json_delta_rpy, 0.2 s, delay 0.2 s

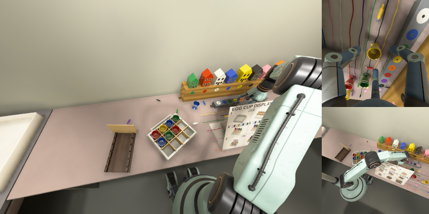R 382 -458 102, -1 0 -100, 97 -26 -1, 76, tips 0 -46 147, 40 23 147, -40 23 146. Base. Camera 47 196 685, 59 -11 -80, -18 -98 0

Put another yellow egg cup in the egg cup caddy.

{"arm": {"grip": 0.54}}
